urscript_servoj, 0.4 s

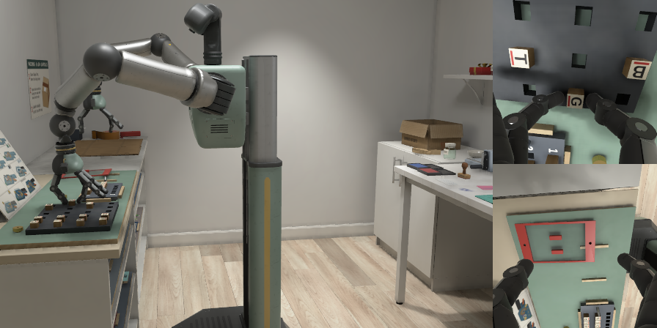R joints 144 49 -147 99 -75 30 -54, 512 -411 202, -1 -1 -100, -100 -1 1, 100, tips 0 -59 145, 23 101 130, 0 58 147, -23 102 129. L joints 111 28 -123 101 -66 16 -19, 520 166 50, -6 1 -100, 100 0 -6, 25, tips 0 22 145, 23 -98 133, 0 -20 147, -23 -101 130. Torso joints 659. Base. Camera 216 1772 454, -15 -97 -19, -99 16 0
servoj([2.5198, 0.8624, -2.5580, 1.7299, -1.3109, 0.5188, -0.9408]) # right
rq_move(53) # right
set_thumb([0.000, -0.059, 0.145]) # right
set_index([0.023, 0.101, 0.130]) # right
set_middle([0.000, 0.058, 0.147]) # right
set_ring([-0.023, 0.102, 0.129]) # right
servoj([1.9330, 0.4931, -2.1418, 1.7702, -1.1526, 0.2814, -0.3359]) # left
rq_move(205) # left
set_thumb([0.000, 0.022, 0.145]) # left
set_index([0.023, -0.098, 0.133]) # left
set_middle([0.000, -0.020, 0.147]) # left
set_ring([-0.023, -0.101, 0.130]) # left
set_torso([0.659])
set_base([0.000, 0.000, 0.0000])

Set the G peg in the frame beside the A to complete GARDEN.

set_thumb([0.000, -0.060, 0.145]) # right
set_index([0.023, 0.103, 0.129]) # right
set_middle([0.000, 0.059, 0.147]) # right
servoj([1.9327, 0.4925, -2.1414, 1.7719, -1.1517, 0.2790, -0.3335]) # left
rq_move(213) # left
set_thumb([0.000, 0.019, 0.145]) # left
set_index([0.023, -0.103, 0.129]) # left
set_middle([0.000, -0.017, 0.147]) # left
set_ring([-0.023, -0.103, 0.129]) # left
set_base([0.000, 0.000, -0.0005])
